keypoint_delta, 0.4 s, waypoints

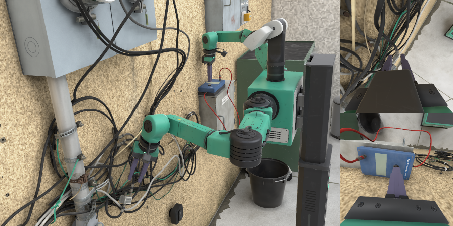R 179 545 1890, -2 100 8, -45 6 -89, 0. L -172 638 1063, -40 90 15, 91 39 11, 24. Camera 1550, -3 36 93, 100 8 0

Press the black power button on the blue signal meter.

R499504502503499504499500496 L500500500
